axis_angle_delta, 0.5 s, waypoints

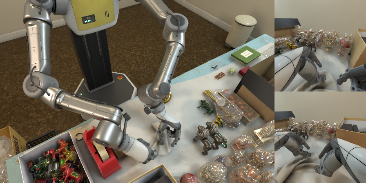R 791 -89 37, -13 56 -82, 98 22 0, 14, tips 15 29 134, 16 72 135, 7 47 80, -10 44 71. L 811 -14 38, 43 -38 -82, -67 -75 0, 14, tips 15 -28 134, 16 -71 135, 7 -47 80, -11 -43 71. Camera 1015 -301 768, -55 34 -76, 53 85 0

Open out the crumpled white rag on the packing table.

right position: 0.0 0.1 0.0; gripper: 1.5; thumb: 0.0 0.0 0.0; index: 0.0 0.0 0.0; middle: 0.0 0.0 0.0; ring: 0.0 0.0 0.0
left position: 0.0 0.2 -0.1; rotation: 0.57 0.66 0.50 0.2; gripper: 1.5; thumb: 0.0 0.0 0.0; index: -0.1 -0.2 0.0; middle: 0.0 0.0 0.0; ring: 0.1 0.0 0.0
